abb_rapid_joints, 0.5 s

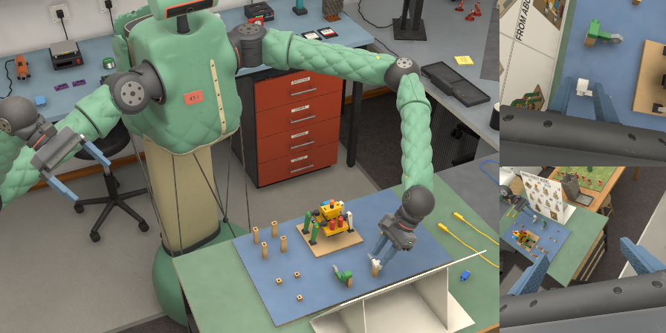R joints 25 74 25 118 -80 93 6, 576 -551 551, 63 38 -67, 47 -88 -6, 110. L joints 88 37 -101 81 -62 64 -68, 885 123 94, -11 -47 -88, -97 24 0, 33. Torso joints 699. Base. Camera 1599 -786 1395, -64 42 -65, 58 81 -4
T_ROB_R: MoveAbsJ [25.0,73.8,25.1,118.1,-80.2,93.4,5.7], vmax, fine, tool0;
T_ROB_R: g_MoveTo 110.0;
T_ROB_L: MoveAbsJ [88.4,36.9,-101.2,81.2,-62.4,64.3,-68.4], vmax, fine, tool0;
T_ROB_L: g_MoveTo 32.7;
Set_torso [699.4];
Set_base [0.0,0.0,0.0];

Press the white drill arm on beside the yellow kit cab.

T_ROB_R: MoveAbsJ [25.0,73.7,25.1,118.1,-80.2,93.4,5.7], vmax, fine, tool0;
T_ROB_L: MoveAbsJ [87.1,36.7,-101.3,80.8,-63.0,63.5,-68.8], vmax, fine, tool0;
